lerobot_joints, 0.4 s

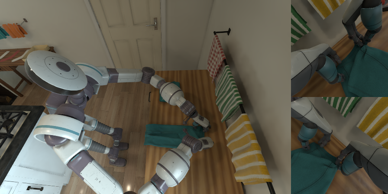R joints 94 37 -78 89 45 -56 44, 867 -99 831, 4 2 -100, 96 26 4, 0, tips 22 55 149, 34 68 154, 6 66 152. L joints 87 30 -70 85 39 -60 42, 873 45 805, 4 -2 -100, -97 26 -4, 44, tips 21 -26 154, 30 -90 154, 5 -90 155. Torso joints 434. Base. Camera 610 -421 1886, -14 57 -81, 99 8 -12
{"right_j1.pos": 93.8, "right_j2.pos": 37.0, "right_j3.pos": -77.7, "right_j4.pos": 88.9, "right_j5.pos": 45.5, "right_j6.pos": -56.3, "right_j7.pos": 43.9, "right_grip.pos": 0, "right_thumb_x.pos": 22.0, "right_thumb_y.pos": 55.3, "right_thumb_z.pos": 149.5, "right_index_x.pos": 33.5, "right_index_y.pos": 67.7, "right_index_z.pos": 153.7, "right_middle_x.pos": 6.4, "right_middle_y.pos": 65.9, "right_middle_z.pos": 152.4, "left_j1.pos": 87.0, "left_j2.pos": 29.6, "left_j3.pos": -69.5, "left_j4.pos": 85.0, "left_j5.pos": 38.7, "left_j6.pos": -60.1, "left_j7.pos": 41.9, "left_grip.pos": 37, "left_thumb_x.pos": 20.7, "left_thumb_y.pos": -26.1, "left_thumb_z.pos": 153.6, "left_index_x.pos": 29.9, "left_index_y.pos": -90.4, "left_index_z.pos": 154.5, "left_middle_x.pos": 5.4, "left_middle_y.pos": -90.4, "left_middle_z.pos": 154.7, "t1.pos": 434.3, "forward.pos": 0.0, "left.pos": 0.0, "turn_left.pos": 0.0}

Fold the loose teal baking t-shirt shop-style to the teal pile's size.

{"right_j1.pos": 93.8, "right_j2.pos": 36.9, "right_j3.pos": -77.7, "right_j4.pos": 88.8, "right_j5.pos": 45.5, "right_j6.pos": -56.2, "right_j7.pos": 43.9, "right_grip.pos": 0, "right_thumb_x.pos": 26.1, "right_thumb_y.pos": 79.0, "right_thumb_z.pos": 137.8, "right_index_x.pos": 29.3, "right_index_y.pos": 48.3, "right_index_z.pos": 144.6, "right_middle_x.pos": 6.5, "right_middle_y.pos": 58.5, "right_middle_z.pos": 148.7, "left_j1.pos": 86.7, "left_j2.pos": 29.5, "left_j3.pos": -69.6, "left_j4.pos": 84.7, "left_j5.pos": 38.5, "left_j6.pos": -59.8, "left_j7.pos": 41.9, "left_grip.pos": 38, "left_thumb_x.pos": 22.1, "left_thumb_y.pos": -25.7, "left_thumb_z.pos": 153.5, "left_index_x.pos": 29.9, "left_index_y.pos": -90.4, "left_index_z.pos": 154.4, "left_middle_x.pos": 5.5, "left_middle_y.pos": -90.5, "left_middle_z.pos": 154.6, "t1.pos": 434.2, "forward.pos": 0.0, "left.pos": -0.1, "turn_left.pos": 0.0}
